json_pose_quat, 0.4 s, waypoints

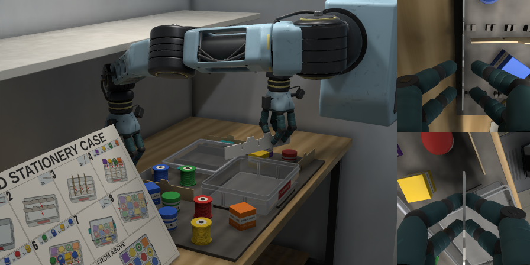R 336 -159 120, 0 0 -100, -94 35 0, 0, tips 19 -6 130, 19 7 130, -19 7 130, -19 -6 130. L 601 167 97, 0 0 -100, -99 -11 0, 15, tips 19 16 131, 19 -16 131, -19 -16 131, -19 16 131. Base. Camera -291 1129 580, 54 -79 -30, -83 -56 -1
{"right": {"position": [0.336, -0.159, 0.120], "rotation": [0.001, 0.568, -0.823, -0.001], "gripper": 0.000, "thumb": [0.019, -0.006, 0.130], "index": [0.019, 0.007, 0.130], "middle": [-0.019, 0.007, 0.130], "ring": [-0.019, -0.006, 0.130]}, "left": {"position": [0.601, 0.167, 0.097], "rotation": [0.001, 0.744, -0.669, -0.001], "gripper": 0.015, "thumb": [0.019, 0.016, 0.131], "index": [0.019, -0.016, 0.131], "middle": [-0.019, -0.016, 0.131], "ring": [-0.019, 0.016, 0.131]}, "base": [0.000, 0.000, 0.000]}

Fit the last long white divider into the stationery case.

{"right": {"position": [0.315, -0.096, 0.111], "rotation": [-0.001, 0.730, -0.683, -0.003], "thumb": [0.019, 0.005, 0.124], "index": [0.019, -0.011, 0.120], "middle": [-0.019, -0.010, 0.121], "ring": [-0.019, 0.010, 0.121]}, "left": {"rotation": [0.002, 0.744, -0.669, 0.000], "gripper": 0.016, "index": [0.019, -0.016, 0.130], "middle": [-0.019, -0.017, 0.131]}}
